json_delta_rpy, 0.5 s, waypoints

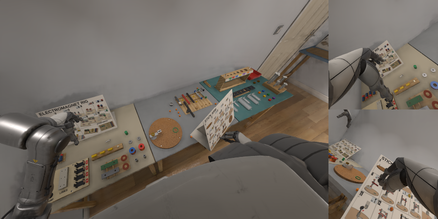R 231 -505 166, 61 31 -73, 68 25 69, 0, tips 19 52 132, 26 58 137, 5 41 128, -11 45 62. L 497 233 393, 0 0 -100, -100 0 0, 104, tips 9 10 133, 25 -112 135, 6 -113 135, -11 -113 131. Base. Head -24 52. Camera 120 -33 850, 56 -25 -79, -41 -91 0

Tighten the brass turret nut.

{"right": {"position": {"x": -18.6, "y": -7.3, "z": -102.7}, "rotation": {"roll": -4.5, "pitch": 2.2, "yaw": -2.6}, "thumb": {"thumb_x": 3.1, "thumb_y": 26.2, "thumb_z": -14.6}, "index": {"index_x": -5.7, "index_y": -21.8, "index_z": -10.0}, "middle": {"middle_x": 0.0, "middle_y": -1.5, "middle_z": -0.8}, "ring": {"ring_x": 0.0, "ring_y": 1.5, "ring_z": -1.5}}, "left": {"position": {"x": 0.1, "y": -0.2, "z": -0.1}}, "base": {"forward": 0.0, "left": -0.1, "turn_left": 0.0}}
